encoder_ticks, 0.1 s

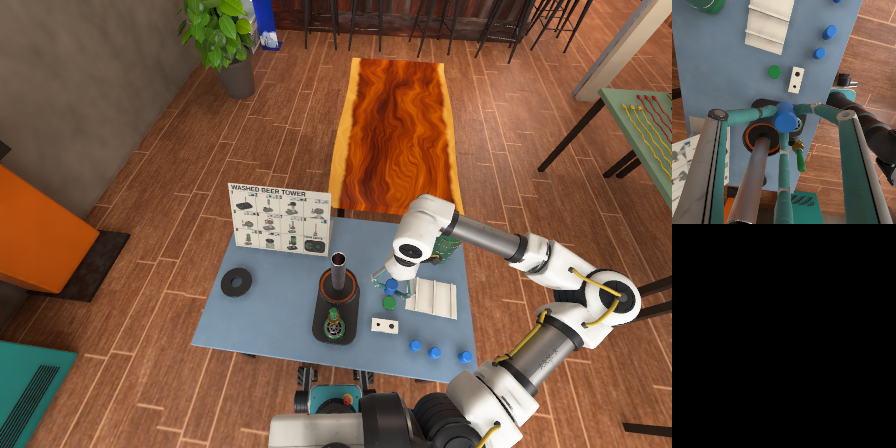R joints 119 56 -98 122 -71 94 92, 380 -174 331, 0 0 -100, -89 45 0, 29, tips 0 -19 198, 19 12 199, -19 11 199. Torso joints 303. Base. Camera 110 -10 1113, 53 0 -85, -2 -100 -1
3408,2689,935,3433,1236,3120,3096,29,0,-19,198,19,12,199,-19,11,199,303,0,0,2048

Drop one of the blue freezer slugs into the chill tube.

3442,2590,960,3355,1293,3140,3122,15,0,-3,194,-3,-1,191,2,0,191,303,0,0,2048
